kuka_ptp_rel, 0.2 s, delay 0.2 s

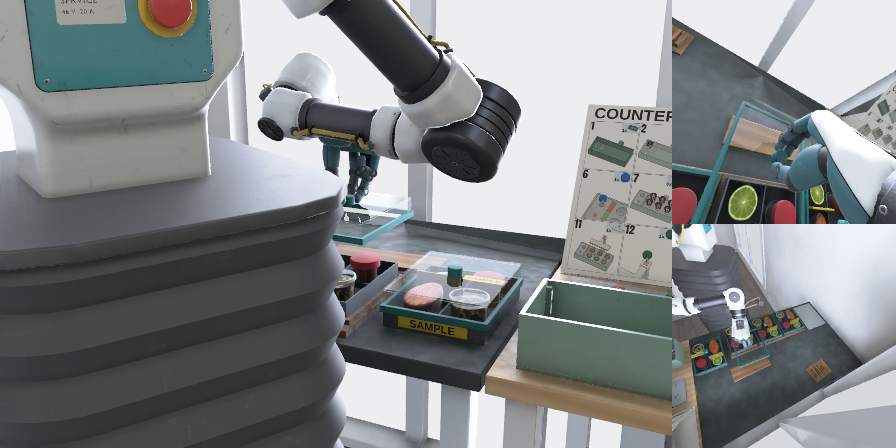R joints -17 46 120 6 -97 93, 321 -479 137, 1 -1 -100, 25 -97 1, 14, tips 16 33 124, 23 62 125, 6 62 125, -10 43 56, -22 42 51. Torso joints 392. Base. Camera -667 174 439, 81 -52 -28, -54 -84 -2

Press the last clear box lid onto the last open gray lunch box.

PTP_REL {A1 -2.57, A2 -8.20, A3 4.02, A4 -8.14, A5 -1.58, A6 -4.50}
GRIP(0.1)
